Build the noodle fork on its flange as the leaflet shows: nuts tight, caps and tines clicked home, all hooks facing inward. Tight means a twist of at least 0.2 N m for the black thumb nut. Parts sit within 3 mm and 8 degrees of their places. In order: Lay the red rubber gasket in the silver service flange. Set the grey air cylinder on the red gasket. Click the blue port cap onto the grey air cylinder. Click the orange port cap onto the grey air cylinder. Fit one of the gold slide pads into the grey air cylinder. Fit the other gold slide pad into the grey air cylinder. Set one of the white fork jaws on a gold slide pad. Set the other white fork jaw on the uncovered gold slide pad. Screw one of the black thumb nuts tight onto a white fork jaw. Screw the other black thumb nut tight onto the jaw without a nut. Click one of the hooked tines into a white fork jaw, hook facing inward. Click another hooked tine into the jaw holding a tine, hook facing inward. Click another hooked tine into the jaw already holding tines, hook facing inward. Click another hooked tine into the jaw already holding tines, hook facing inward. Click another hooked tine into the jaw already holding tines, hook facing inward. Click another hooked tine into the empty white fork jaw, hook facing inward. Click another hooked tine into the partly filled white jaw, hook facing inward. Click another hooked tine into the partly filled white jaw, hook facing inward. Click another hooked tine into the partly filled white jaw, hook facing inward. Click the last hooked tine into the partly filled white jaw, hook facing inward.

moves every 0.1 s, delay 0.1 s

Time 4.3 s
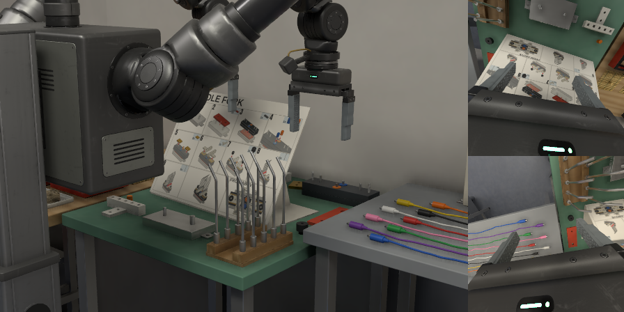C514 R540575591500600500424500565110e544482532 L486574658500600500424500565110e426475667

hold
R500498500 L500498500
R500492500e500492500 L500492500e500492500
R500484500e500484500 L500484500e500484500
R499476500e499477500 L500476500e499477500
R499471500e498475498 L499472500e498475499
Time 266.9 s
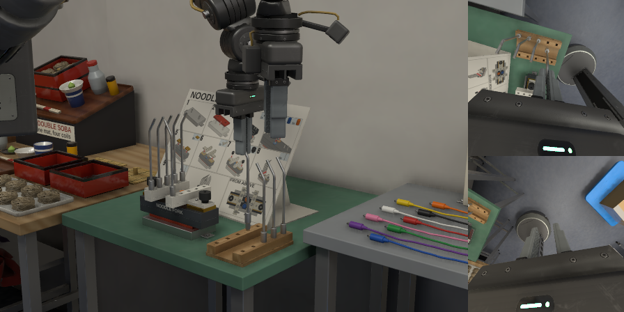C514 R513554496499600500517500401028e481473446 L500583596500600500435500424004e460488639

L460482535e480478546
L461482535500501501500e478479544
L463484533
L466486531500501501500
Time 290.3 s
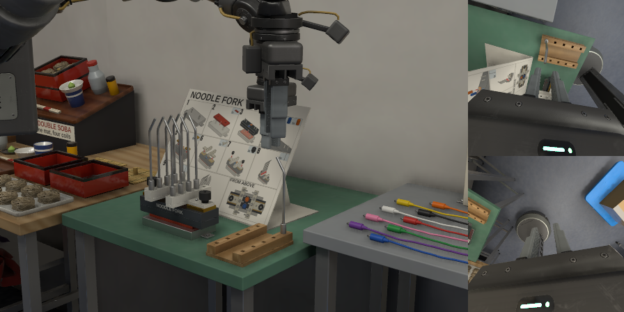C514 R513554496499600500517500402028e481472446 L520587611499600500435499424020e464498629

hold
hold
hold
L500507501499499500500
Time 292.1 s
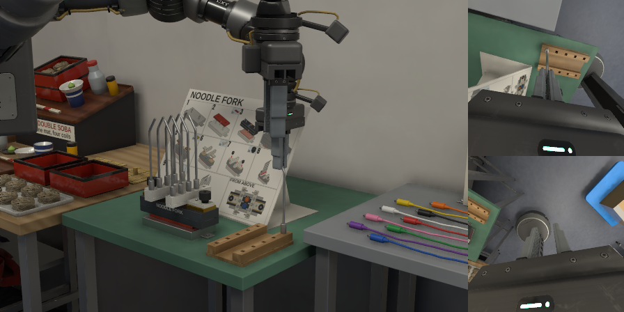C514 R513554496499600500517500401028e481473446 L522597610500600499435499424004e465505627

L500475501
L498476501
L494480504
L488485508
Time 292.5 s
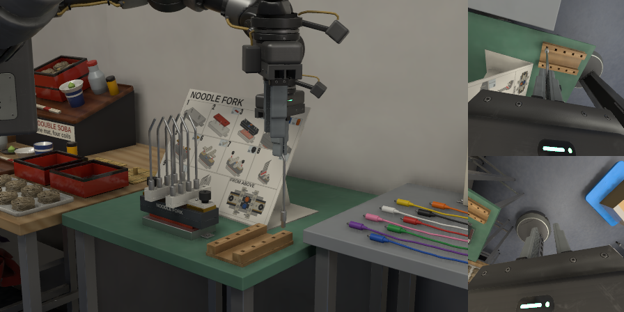C514 R513554496499600500517500402028e481472446 L522587610500600499435500424004e463498630

L480487514
L471486520500501500500
L462483527e481472551
L456482530e477474553
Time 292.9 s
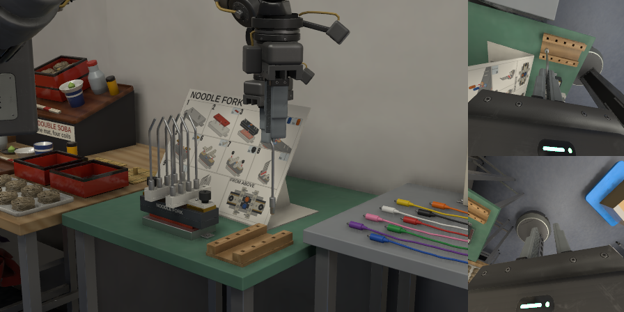C514 R513554496499600500517500401028e481473446 L513582616501600500434500424004e458490646

L456481530
L459483526500501501500
L462485525
L464488524500501501500
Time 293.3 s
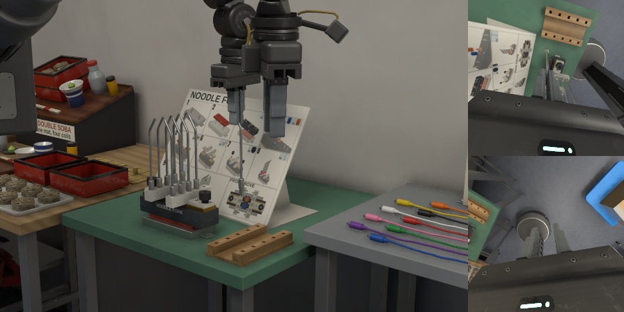C514 R513554496499600500517500402028e481472446 L496575628501600500434501425004e448482664

L464491525500501501500
L466495524
L474502518500501501500
L483507511
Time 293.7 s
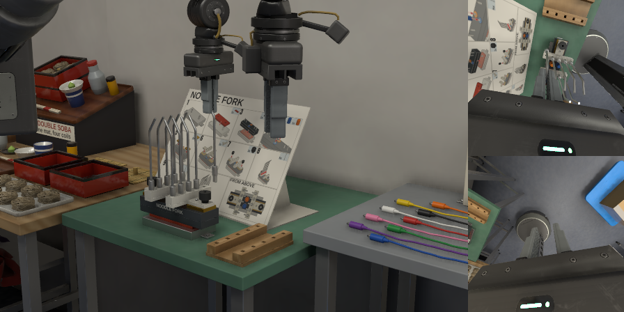C514 R513554496499600500517500401028e481472446 L482572637501600500433500426004e439479677

L493507505
L498503501
hold
hold
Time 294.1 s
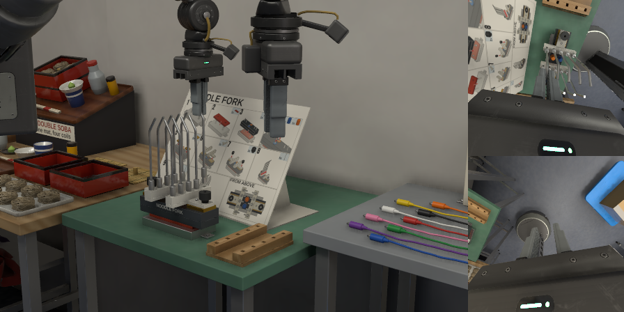C514 R513554496499600500517500401028e481472446 L479574639500600500433500426004e438480678

hold
L500501501
L500503500
L500505500
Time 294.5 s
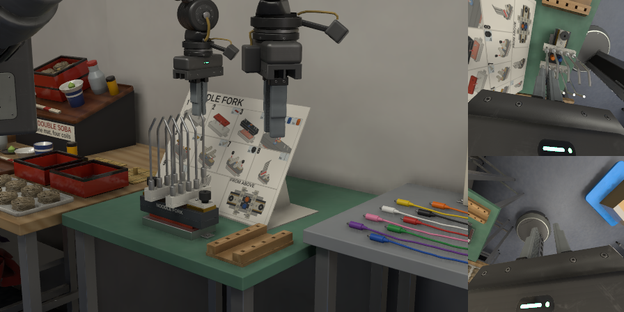C514 R513554496499600500517500402028e481472446 L479574639500600500433500426004e438481678

L500505500
L500505500
L499505500
L499505500
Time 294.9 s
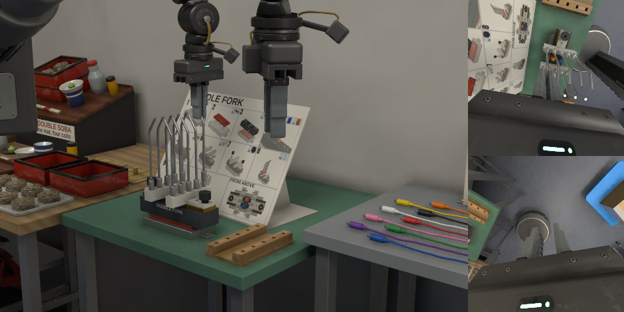C514 R513554496499600500517500402028e481472446 L479576639500600500433500426004e439482679

L500505500
L500505500500500500500
L500506500
L499506500
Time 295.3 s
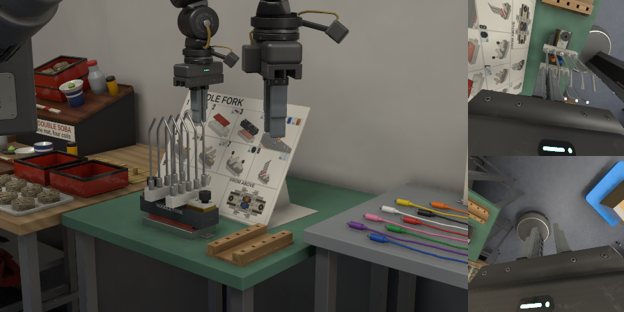C514 R513554496499600500517500402028e481472446 L479578639500600500433500426004e439484679

L500505500
L500507500e501501499
L500509500
L500511500
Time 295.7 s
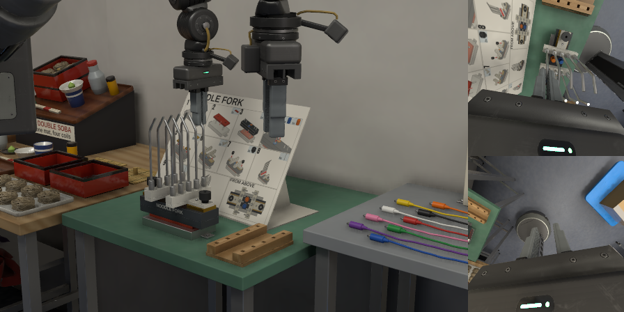C514 R513554496500600500517500402028e481473446 L479579639500600500433500426004e439484678

L501501501
hold
hold
hold
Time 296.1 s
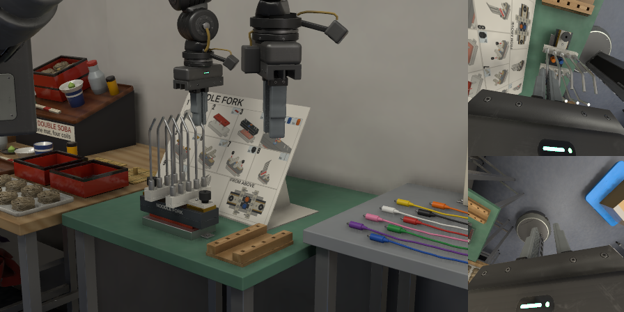C514 R513554496499600500517500402028e481473446 L479579639500600500433500426004e439484679

hold
L500501500
L500501500500500500510
L500501500500500500509
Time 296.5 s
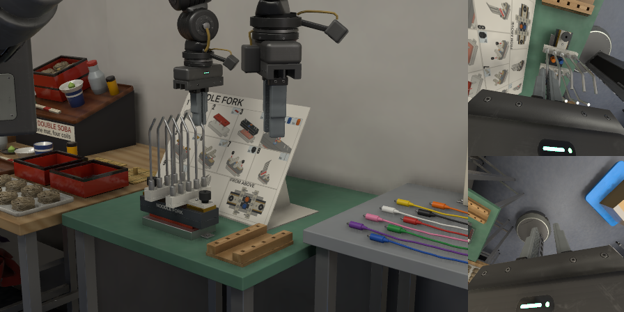C514 R513554496499600500517500401028e481473446 L479579639500600500433500426004e439484679

hold
hold
L500498500
L499490500
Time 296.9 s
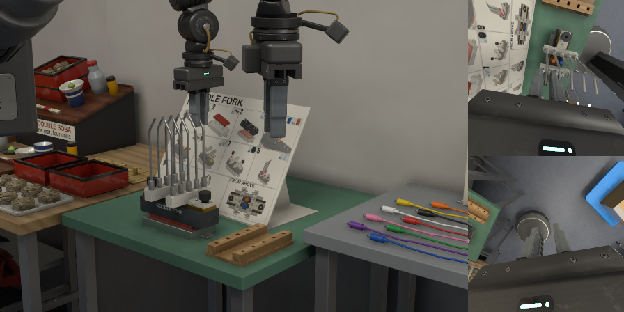C514 R513554496499600500517500401028e481473446 L479580639500600500432500426013e439484678

L499481500
L498476502
L497478504
L493483510
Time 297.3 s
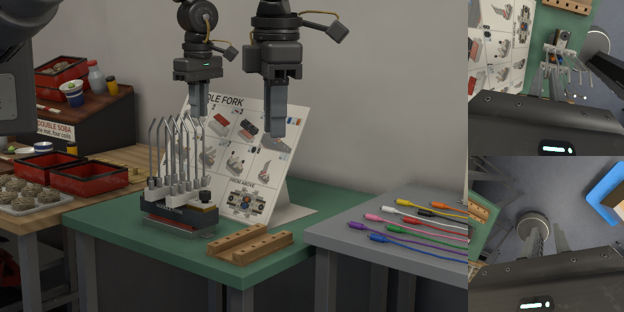C514 R513554496499600500517500401028e481473446 L478572640500600500432500426013e436478679

L487487518
L480487529
L473484537
L468481545e455490531
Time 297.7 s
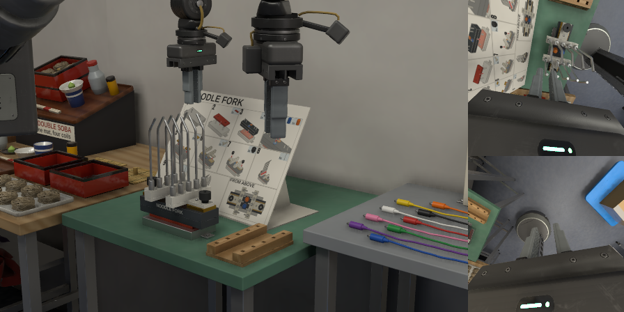C514 R513554496499600500517500401028e481473446 L472566648500600500433500426013e426475687

L465479548e449490530
L467480545e451493526
L471483539e458497521
L479487529e469498514
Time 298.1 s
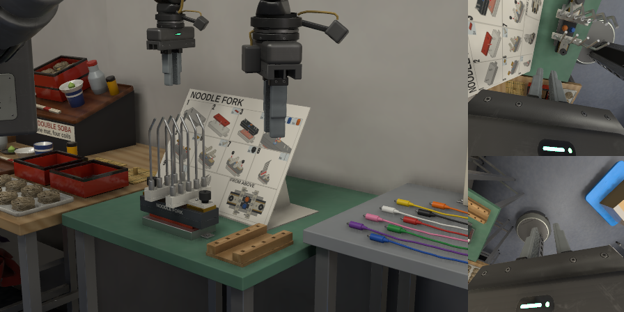C514 R513554496499600500517500402028e481472446 L459558666501600499433500426013e406473698

L486491520
L493496511
hold
L500500500
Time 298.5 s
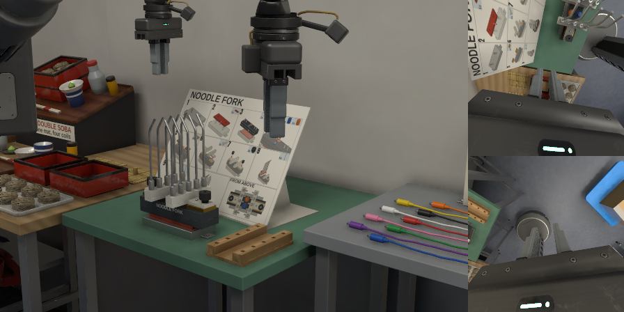C514 R513554496499600500517500401028e481473446 L454555674500600499432500426013e400473701

hold
hold
hold
hold
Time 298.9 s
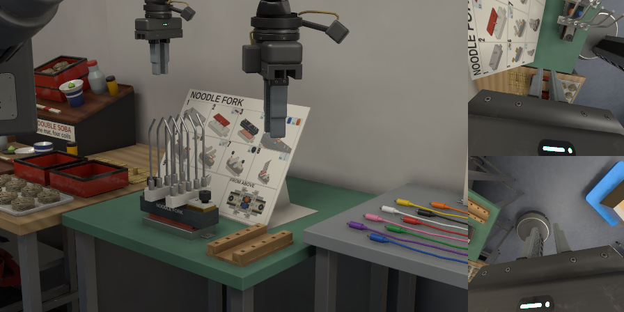C514 R513554496499600500517500401028e481472446 L454555674500600500432500426013e400473701

hold
hold
hold
hold
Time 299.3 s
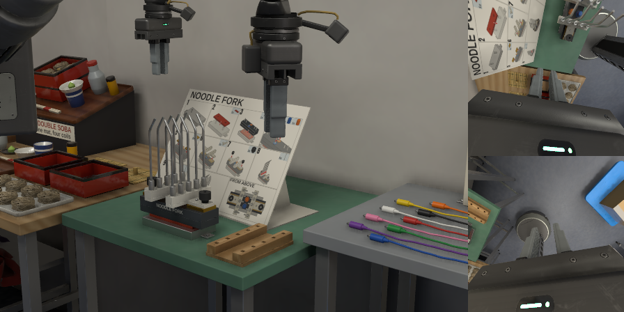C514 R513554496499600500517500402028e481472446 L454555674500600500433500426013e400473701

hold
hold
hold
hold
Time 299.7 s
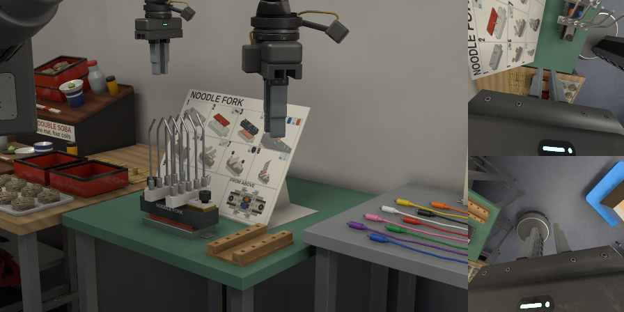C514 R513554496499600500517500402028e481472446 L454555674500600500433500426013e400473701

done
